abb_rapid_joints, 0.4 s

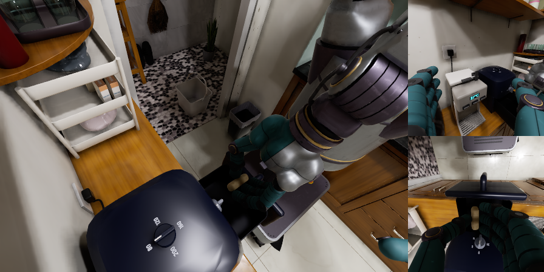R joints -62 54 -43 123 9 17 -69, 560 -5 215, 21 -16 -97, 1 99 -16, 19, tips 0 -26 231, 37 21 234, 0 22 234, -37 22 234. L joints 45 29 -7 133 94 77 -88, 600 336 412, 84 -55 -7, -55 -84 0, 202, tips 0 120 232, 37 -117 234, 0 -117 234, -37 -117 234. Torso joints 235. Camera 810 74 721, -40 -41 -82, -80 59 10
T_ROB_R: MoveAbsJ [-62.4,54.1,-43.1,123.1,8.9,16.9,-68.9], vmax, fine, tool0;
T_ROB_R: g_MoveTo 19.2;
T_ROB_R: Set_thumb [0.0,-25.9,230.6];
T_ROB_R: Set_index [36.8,21.5,233.7];
T_ROB_R: Set_middle [0.0,21.7,233.7];
T_ROB_R: Set_ring [-36.8,21.7,233.8];
T_ROB_L: MoveAbsJ [45.4,29.0,-6.9,133.1,94.2,76.6,-88.4], vmax, fine, tool0;
T_ROB_L: g_MoveTo 201.7;
T_ROB_L: Set_thumb [0.0,119.6,231.8];
T_ROB_L: Set_index [36.8,-116.9,234.5];
T_ROB_L: Set_middle [0.0,-116.9,234.5];
T_ROB_L: Set_ring [-36.8,-116.9,234.5];
Set_torso [234.9];

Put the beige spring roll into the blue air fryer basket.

T_ROB_R: MoveAbsJ [-52.9,60.4,-37.4,116.4,8.7,16.4,-70.1], vmax, fine, tool0;
T_ROB_R: g_MoveTo 4.5;
T_ROB_R: Set_thumb [0.0,-21.2,229.0];
T_ROB_R: Set_index [36.9,19.0,232.9];
T_ROB_R: Set_middle [0.0,19.0,232.9];
T_ROB_R: Set_ring [-36.9,18.9,232.8];
T_ROB_L: MoveAbsJ [45.5,28.9,-6.9,133.1,94.0,76.7,-88.4], vmax, fine, tool0;
